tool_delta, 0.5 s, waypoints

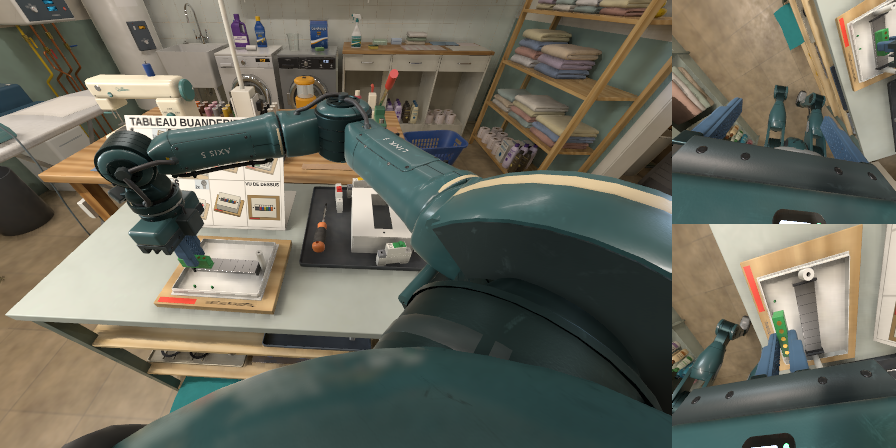R -278 371 290, 0 100 -1, 9 1 100, 13. L -335 170 25, 0 100 0, 71 0 71, 110. Base. Head -45 44. Camera 496, 0 70 72, 100 0 0

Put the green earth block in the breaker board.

R519495549500501500487 L500500500
